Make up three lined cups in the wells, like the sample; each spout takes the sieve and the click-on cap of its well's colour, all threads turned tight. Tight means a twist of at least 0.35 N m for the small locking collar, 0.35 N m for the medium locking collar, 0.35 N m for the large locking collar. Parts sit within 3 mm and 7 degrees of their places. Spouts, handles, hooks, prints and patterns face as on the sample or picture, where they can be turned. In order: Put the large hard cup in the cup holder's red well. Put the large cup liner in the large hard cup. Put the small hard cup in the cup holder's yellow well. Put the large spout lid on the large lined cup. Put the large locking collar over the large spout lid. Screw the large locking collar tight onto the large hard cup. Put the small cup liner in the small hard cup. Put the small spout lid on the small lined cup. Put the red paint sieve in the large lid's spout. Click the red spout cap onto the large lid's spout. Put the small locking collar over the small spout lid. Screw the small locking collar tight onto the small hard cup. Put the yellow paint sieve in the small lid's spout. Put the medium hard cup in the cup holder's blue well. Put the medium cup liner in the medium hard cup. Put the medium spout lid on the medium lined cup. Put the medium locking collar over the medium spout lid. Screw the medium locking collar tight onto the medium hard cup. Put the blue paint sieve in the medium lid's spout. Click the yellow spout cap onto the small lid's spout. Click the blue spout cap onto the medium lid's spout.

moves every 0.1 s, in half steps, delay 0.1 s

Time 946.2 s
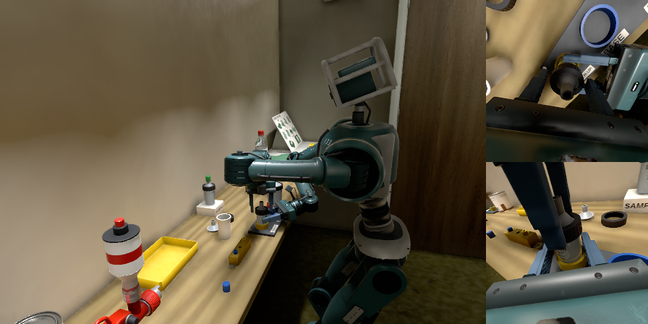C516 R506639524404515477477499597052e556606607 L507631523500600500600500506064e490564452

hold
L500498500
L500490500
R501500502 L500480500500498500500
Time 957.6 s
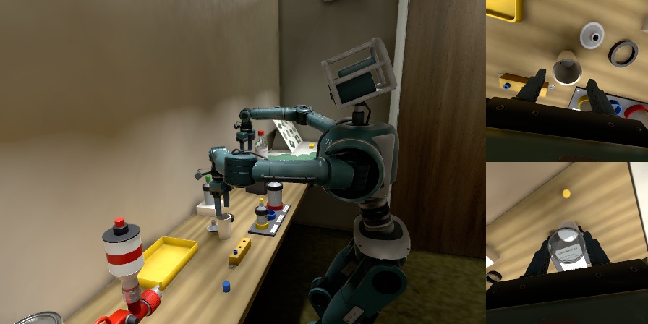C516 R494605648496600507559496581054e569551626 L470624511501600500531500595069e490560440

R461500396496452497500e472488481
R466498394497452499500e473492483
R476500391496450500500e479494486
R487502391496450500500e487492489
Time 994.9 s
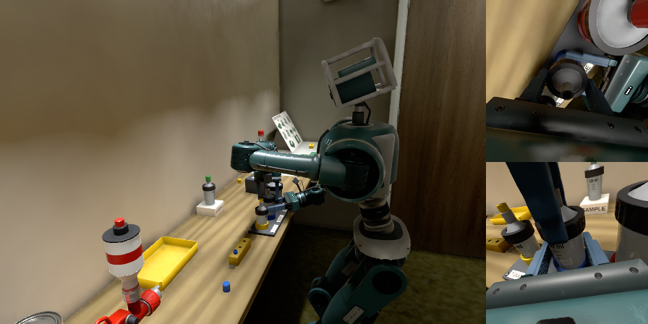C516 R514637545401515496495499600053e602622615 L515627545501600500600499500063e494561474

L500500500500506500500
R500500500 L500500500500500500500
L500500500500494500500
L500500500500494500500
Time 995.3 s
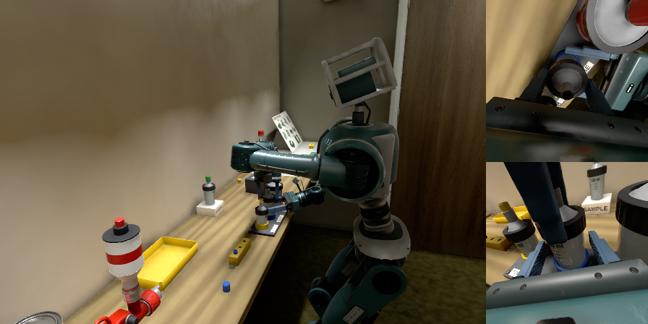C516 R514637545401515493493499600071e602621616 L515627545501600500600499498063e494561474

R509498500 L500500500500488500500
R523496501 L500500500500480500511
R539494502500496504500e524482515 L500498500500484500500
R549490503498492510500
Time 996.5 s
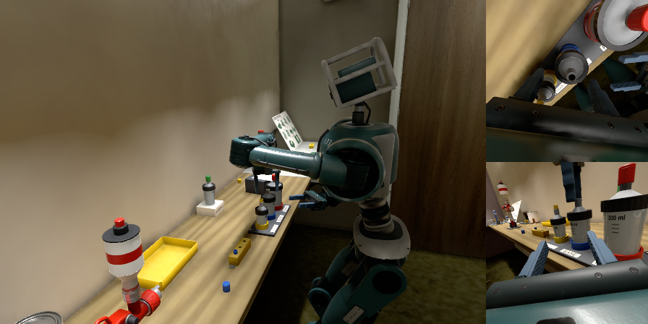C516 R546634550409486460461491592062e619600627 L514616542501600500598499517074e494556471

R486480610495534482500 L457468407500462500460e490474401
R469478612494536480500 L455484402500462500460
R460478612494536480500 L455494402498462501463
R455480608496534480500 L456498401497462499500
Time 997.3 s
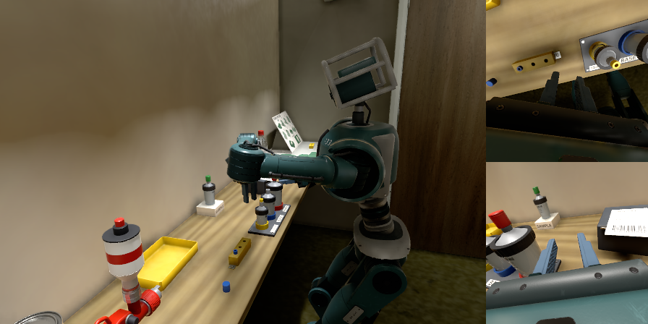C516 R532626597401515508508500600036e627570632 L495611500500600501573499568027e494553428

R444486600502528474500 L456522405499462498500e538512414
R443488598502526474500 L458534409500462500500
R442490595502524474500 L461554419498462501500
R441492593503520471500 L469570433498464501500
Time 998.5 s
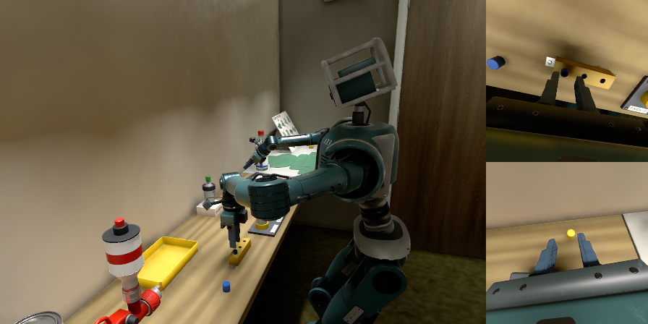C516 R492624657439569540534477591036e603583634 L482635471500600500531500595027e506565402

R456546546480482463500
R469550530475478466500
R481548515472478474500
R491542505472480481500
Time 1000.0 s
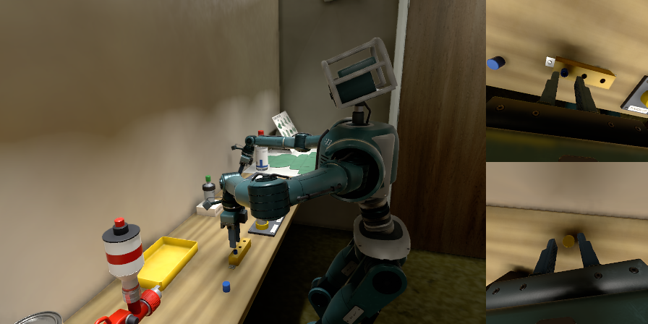C516 R483641666462593503506499600036e568587624 L482635471500600500531500595027e506565402

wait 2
L498510496500498500500
L499518494
L501526493
L500528496
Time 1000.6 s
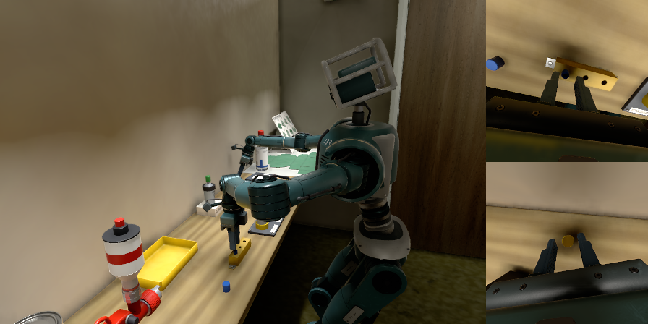C516 R483641666462593503506499600036e568586625 L482637470500600500531500595027e506566401

L499522498
L500514500
L503508501
L501504502
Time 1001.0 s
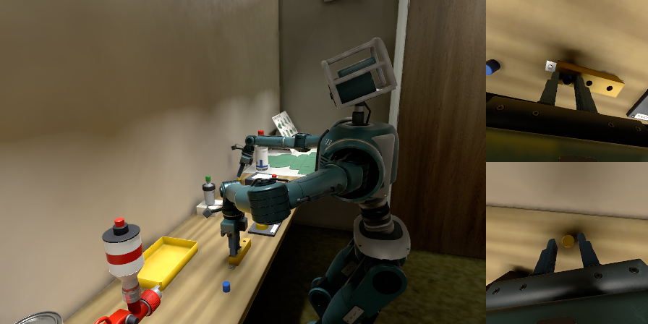C516 R483641666462593503506499600036e568586625 L482642469500600500531500595027e506568401

L500502500
hold
L500500500500500500484
hold
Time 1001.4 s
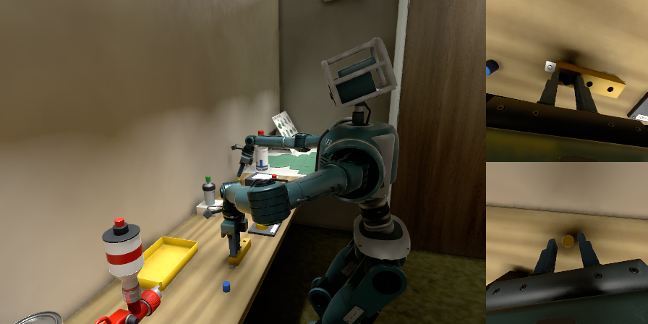C516 R483641666462593503506499600036e568586625 L482643469500600500531500595027e506568402

hold
hold
L500498500
L500490500
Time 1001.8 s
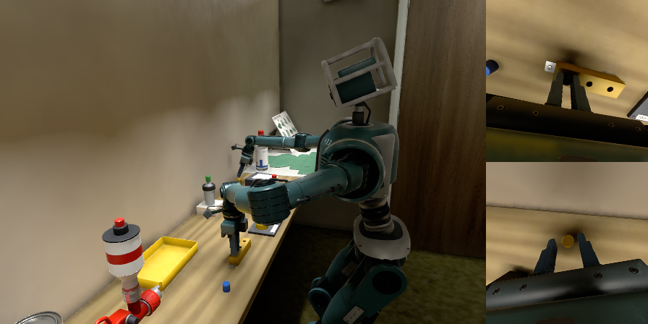C516 R483641666462593503506499600036e568586625 L482643470500600500531500595013e506568402

L500480500
L500462500e504480495
L501444502
L507428517
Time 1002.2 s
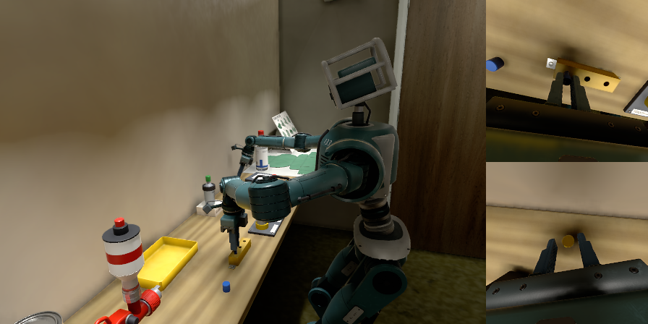C516 R483641666462593503506499600036e568587625 L482636470500600500531500595013e506566401

L517420536
L527424560
L534434577
L539446590e461460575
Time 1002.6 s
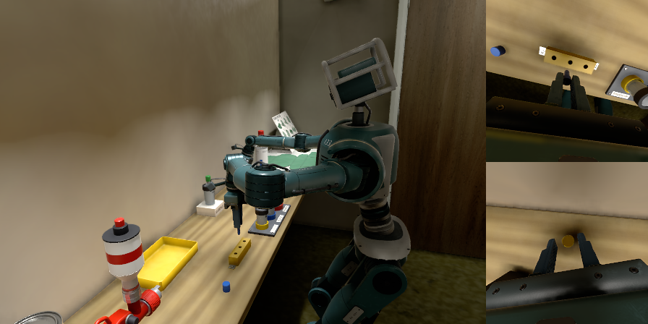C516 R483640666462593503506499600036e568587625 L486620479500600500531500595013e504560405

L541456594
L542464596
L543468597
L545470598
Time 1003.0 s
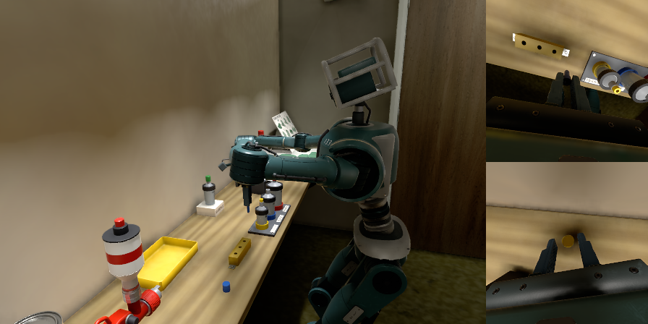C516 R483641666462593503506499600036e568587625 L495610500500600500531500595013e496552423

L545470598e487470602
L544470599e495472605
L545470601e503474607
L544474599e510478604
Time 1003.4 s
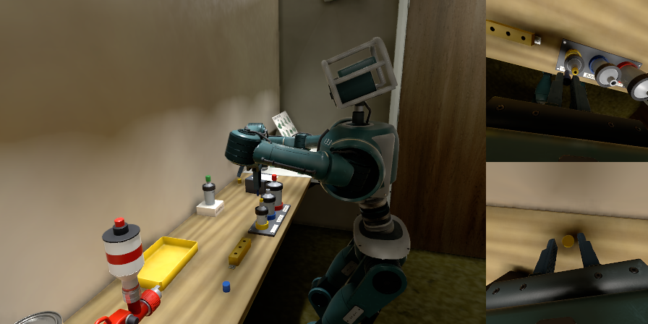C516 R483641666462593503506499600036e568586624 L505604522500600500531500595013e493546445

L542478596
L538492584
L529512568
L517526541
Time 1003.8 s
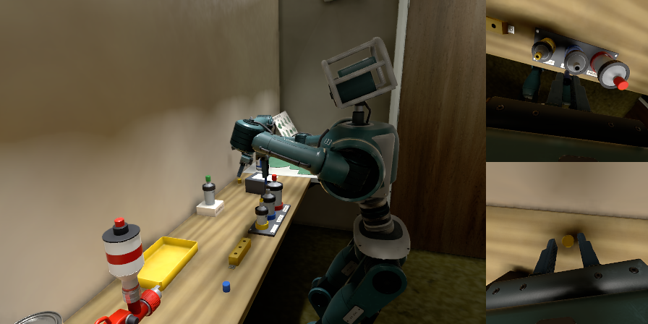C516 R483641666462593503506499600036e568586624 L514601541500600500531500595013e496543467

L507530517
L502520504
hold
hold
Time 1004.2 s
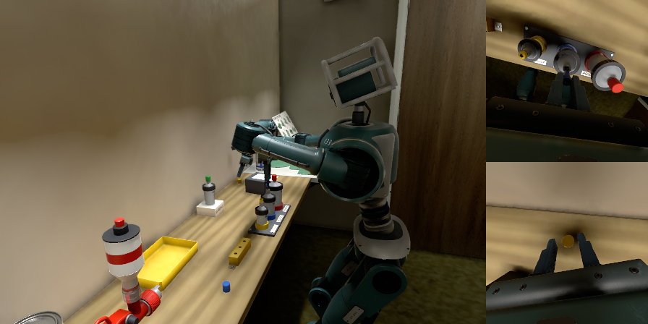C516 R483641666462593503506499600036e567586624 L515606545500600500531500595013e497546473

hold
R500512500 L497508499
R501524502 L498518501
R499534503 L498528501
R500536500 L500534500
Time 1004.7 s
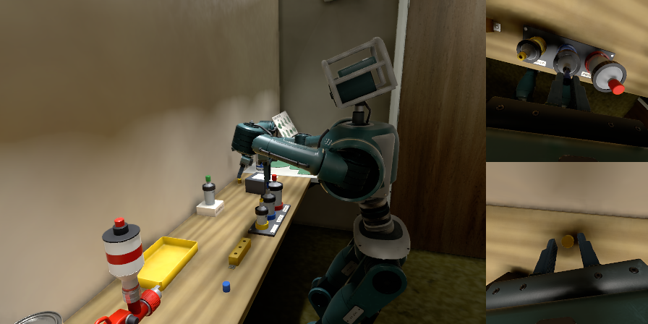C516 R483643666462593503506499600036e567587624 L515607545500600501531499595013e496547473

R500532500 L500534500
R500522500 L502526499
R500512500 L500518500
R500504500501500502474 L500512500
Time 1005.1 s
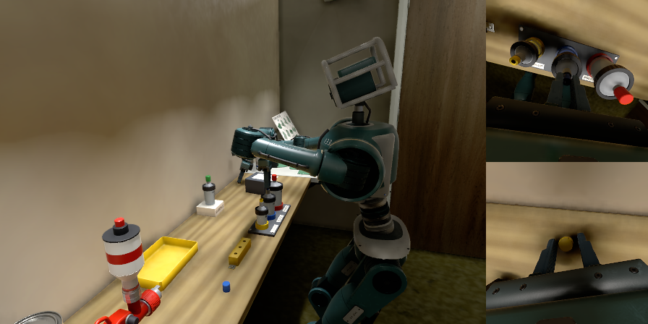C516 R483650666462593503506499600036e565590622 L515614545500600500531500595013e496550473

L500506500
L500502500498500501511
R500500500
L500500500500500500500
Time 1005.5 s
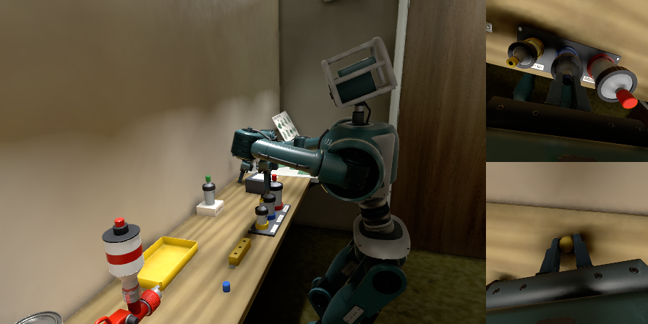C516 R483650666462592504506499600022e566590622 L515616545500600500531500595020e496551474

hold
R500498500 L500498500
R500492500 L500488500
R500480500 L498476496
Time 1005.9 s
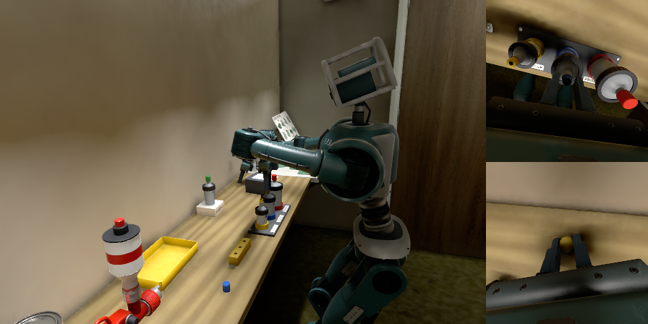C516 R483650666462592504506499600021e566590622 L515616545500600500531500595024e496551474

R500464496499500498500 L492466481
R499448485 L487462462
R497436461501496497500 L476476434e489480429
R498432440500496496500 L468494410500500500511
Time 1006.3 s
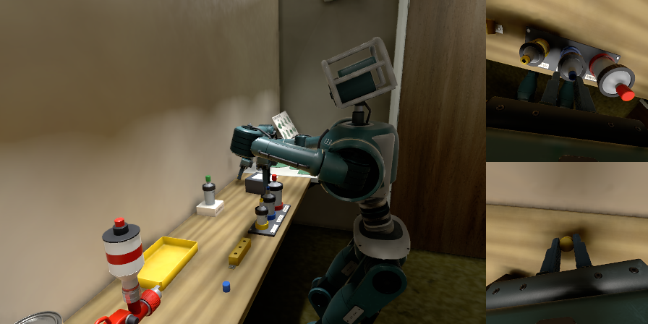C516 R483643665462593503506499600021e568588624 L514609541500600500531500595024e495548469

R495440419499496494500e522478516 L463510397
R492450404501494493500e512482510 L461516394
R492464396501494493500e504492503 L462518395
R493472393499494494500 L463518397
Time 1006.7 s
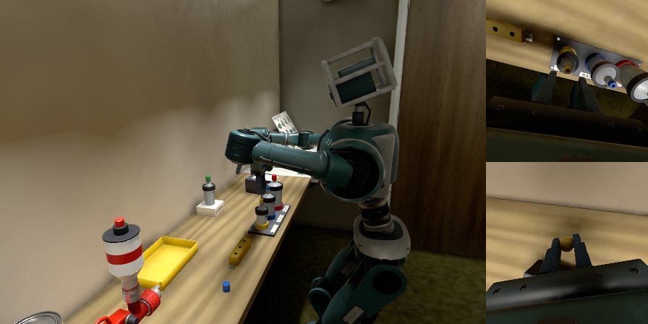C516 R482630648466594503503498600021e573584628 L506610520500600501531499595035e492548447

R492476391500494496500 L463520397
R492480391500494496500 L464520394
R496482391499494494500 L462518395
R500480389501494493500 L463518397
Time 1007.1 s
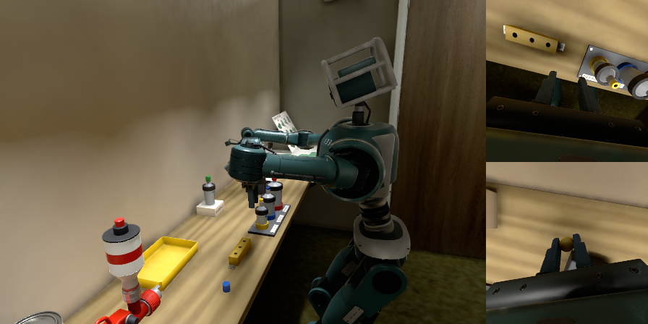C516 R480624625469595502499497600021e571584627 L498614497500600501531500595035e496553423

R503480392501494493500 L463518397e550520407
R508482392499494494500 L462518395e558516413
R513482393499494494500e468492483 L463518397
R517480391499494494500 L463520397
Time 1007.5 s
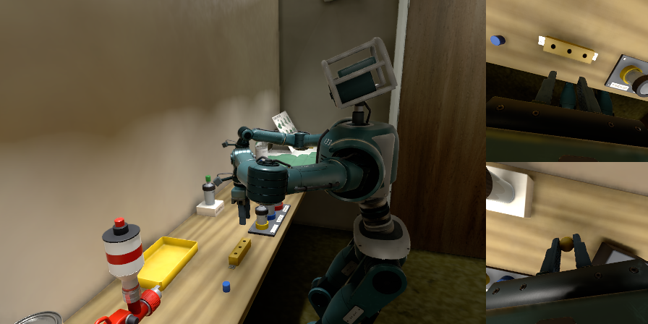C516 R480620601474597501494497600021e564584623 L490618474500600501531499595035e507558402

R521480391499494494500 L461522396
R527480393499494494500 L462528398
R531480397501494493500 L466536402
R536482397501494493500 L467548409
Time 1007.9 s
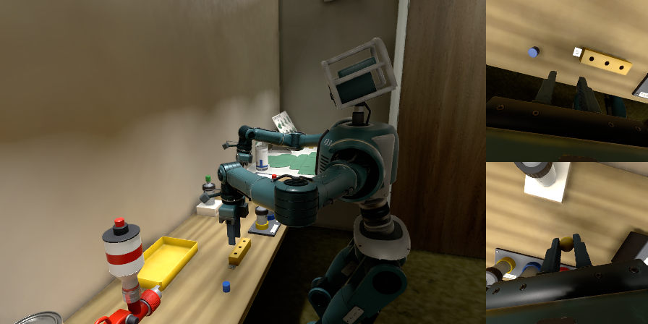C516 R485616577478598500490498599021e556583618 L482623452500600501531499595035e520564388

R539482398499494494500e462490466 L473558428
R541482399499494494500e463474470 L483564450
R543480398499494494500e459454465 L490554473
R544482400499494494500e459452461 L495538491e496502502
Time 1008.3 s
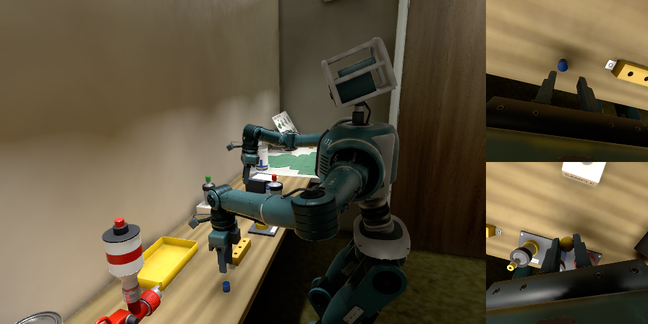C516 R493611555482598499485498599021e548580611 L477635436500600500531500595035e527568383

R544484400499494494500e459448454 L500518500
R543490402499494494500e459462445
R535508418e467492452
R528526438498498496500
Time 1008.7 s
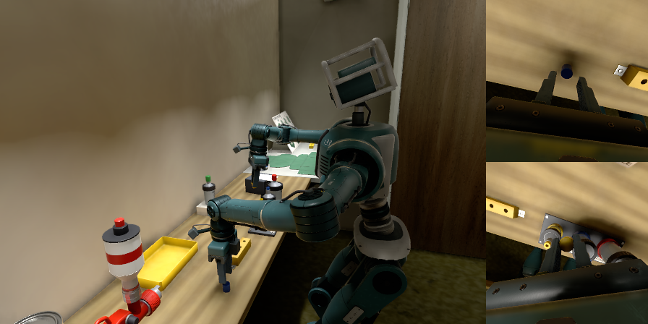C516 R502608533487599499481499598021e539570601 L476640435500600500531500595035e527568383

R514530467 L498500501
R505526488
R501516497
hold
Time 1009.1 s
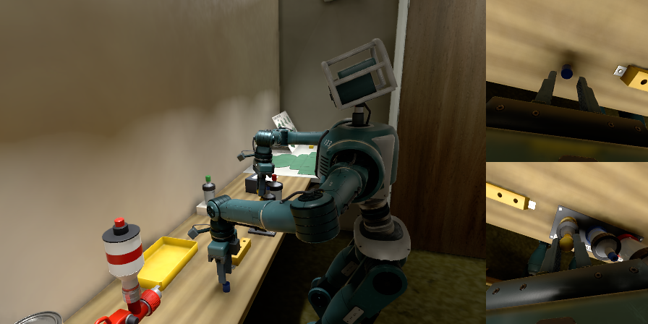C516 R506614524488599498480500598021e536573595 L476641435500600500531500595035e527568383

hold
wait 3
R497500499
hold
hold
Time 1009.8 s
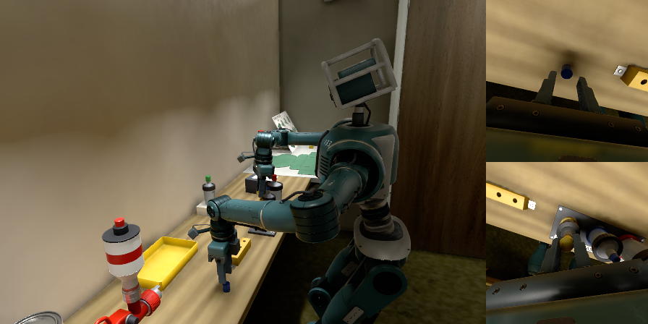C516 R506614524488599498480500598021e535573595 L476641435500600500531500595035e527568383

hold
R500506500501500497500
R500514500502500495500
R501520502
R500518500
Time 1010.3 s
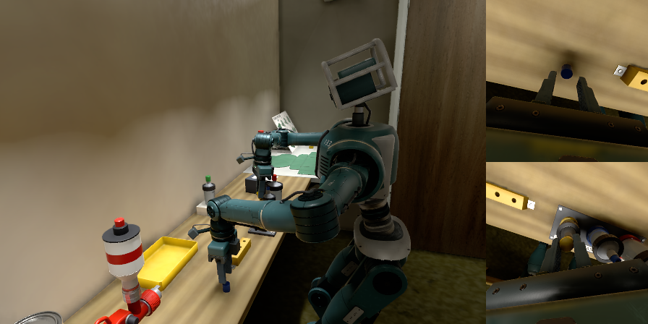C516 R506616524490599498480500598021e535574595 L476641435500600500531500595035e527568383

R497514499
R497510499
R500508500
R504504503
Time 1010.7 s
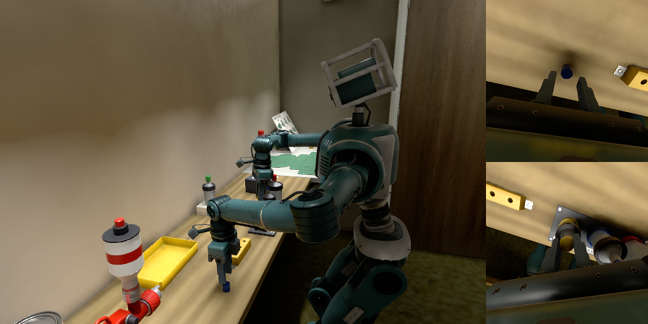C516 R505619524491600498480500598021e535576595 L476641435500600500531500595035e527568383

R505502502
R505502502499500503500
R503504501497500515500
R500506500494500528500
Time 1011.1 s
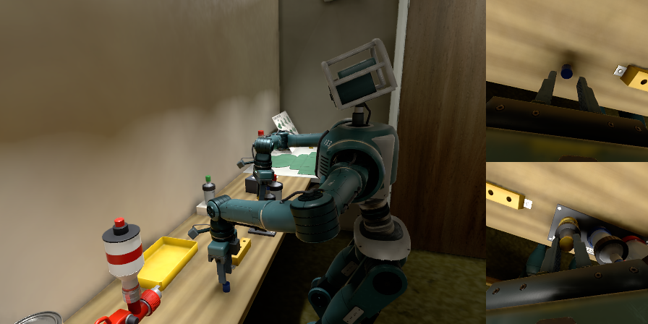C516 R506620524490599498480500598021e536576595 L476641435500600500531500595035e527568383

R500504500495500521500
hold
R499500498
hold
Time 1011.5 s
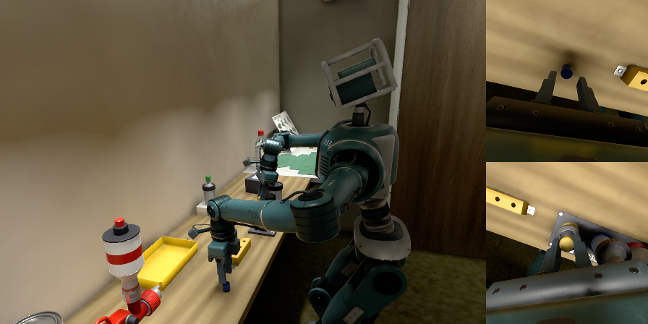C516 R506621524476597495480500598021e538577599 L476641435500600500531500595035e527568383

hold
hold
R498502501499500514500
R498504501495500525500
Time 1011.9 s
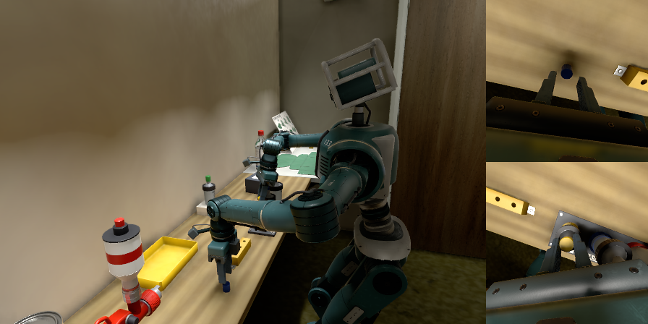C516 R506621524475597495481500598021e538577598 L476641435500600500531500595035e527568383

R500508500494500519500
R500512500
R497518499
R497526499
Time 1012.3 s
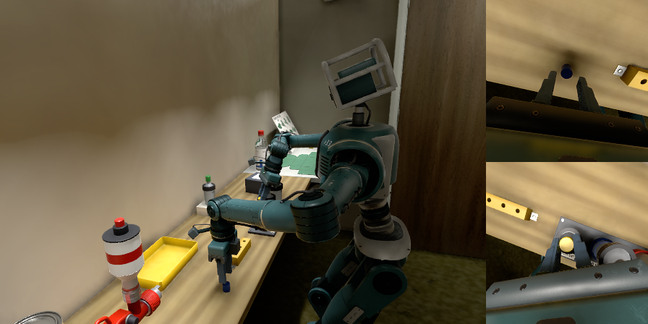C516 R506622524464593493480500598021e540579601 L476640435500600500531500595035e527568383

R497534499
R496538500
R496538502
R496540502502500495500
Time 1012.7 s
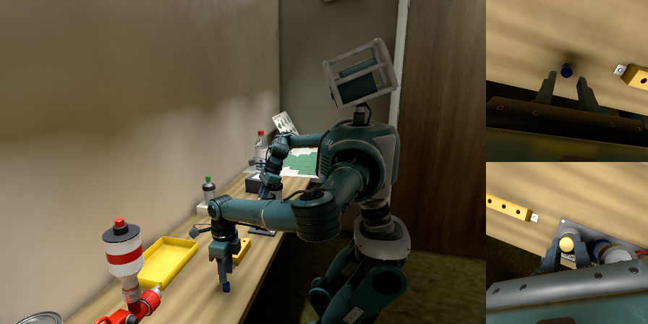C516 R506622524463592492480500598021e540579601 L477640435500600500531500595035e527568383

hold
R496540502
R496538502
R498524501501500497500
R498508501500500500500
R497498499
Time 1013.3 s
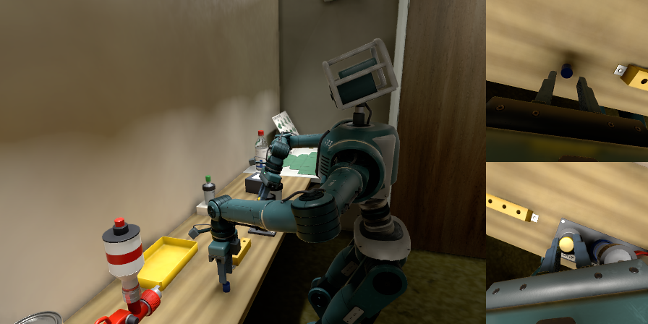C516 R506622524462592493480499598021e540579601 L476641435500600500531500595035e527568383

R497490499e499488498
Re499488498
R500494500
hold
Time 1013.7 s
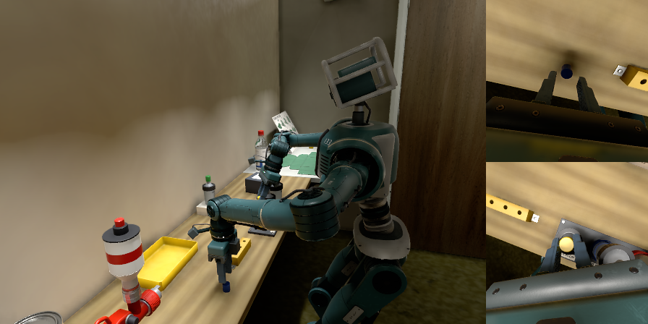C516 R506620524463592493480500598021e539578601 L476640435500600500531500595035e527568383

hold
hold
R501504502 L502512499
R503508501 L502524499
R503510501 L500534500
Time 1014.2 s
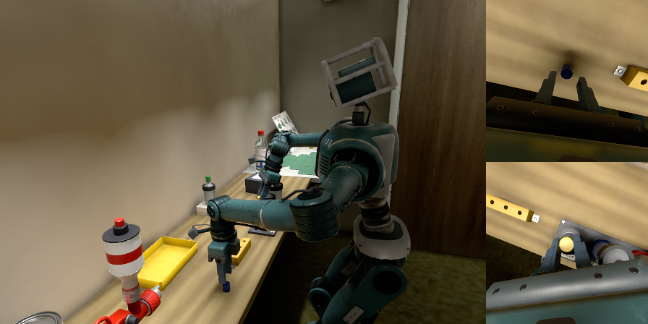C516 R506620524462592493480500598021e540578601 L476641435500600500531500595035e527568383

R501508502500500500511 L500538500
L500532500
L500522500
L500512500
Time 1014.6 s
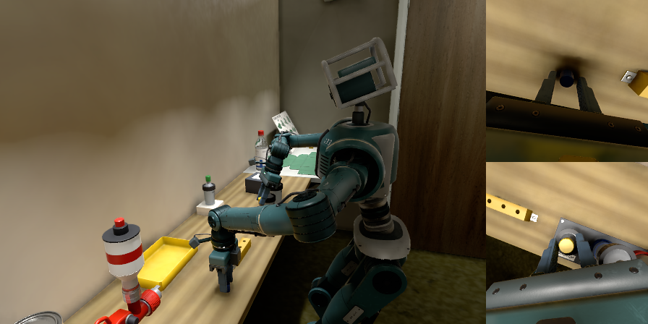C516 R506622524462592493480500598032e540579602 L476649435500600500531500595035e525569384

R500498500 L500506500500500500474
R500490500
R502476499
R505454504499502498500
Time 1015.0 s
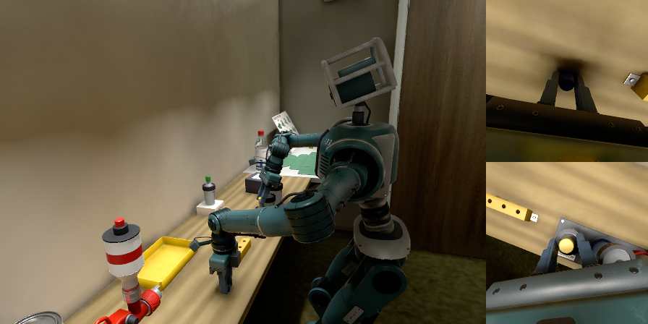C516 R506621524463592493480500598032e540578602 L476650435500600500531500595022e525569384

R510436515499506494508
R527430542498514488500
R544436565496518484500 L500498500
R553452583497520481500e552474563 L500492500e499500498
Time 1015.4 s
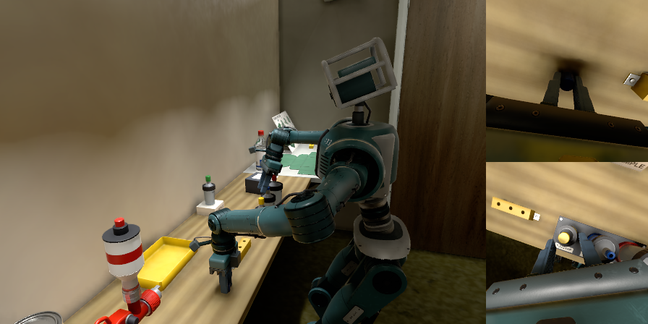C516 R509608528466594493485502599040e541572604 L476650434500600500531500595021e525569384

R558466592499522480500 L500482500
R561478597500522482500 L502464504
R563484598500522482500e589474570 L504448512e505498497
R563486598500524479500e597472564 L510434531502500504500e504492500
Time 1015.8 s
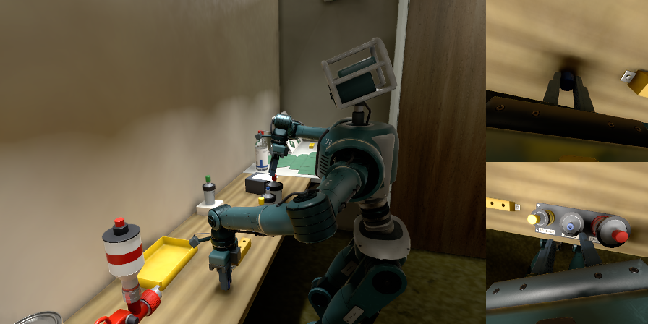C516 R521600547478597495501505600040e554568618 L476646435500600500531500595021e526569384

R562486596501524481500e600486556 L519430549503500505500e496486505
R562488596501522481500e602498547 L525434568501500506500
R562488596501522481500 L529444584501500506500
R555488586503520485500 L532454594503500505500
